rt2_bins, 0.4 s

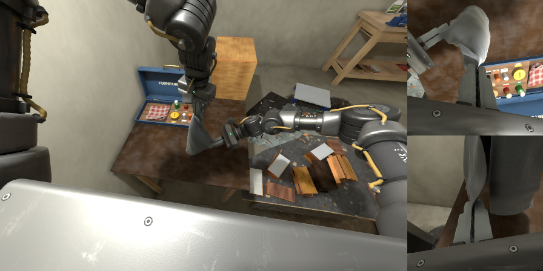R 439 21 165, -32 84 -45, 93 36 0, 2. L 472 86 351, 4 6 -100, 34 94 7, 2. Head 8 56. Camera 121 10 717, 55 8 -83, 14 -99 0

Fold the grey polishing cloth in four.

0 125 108 132 105 119 120 255 120 128 124 124 128 184 243 128 128
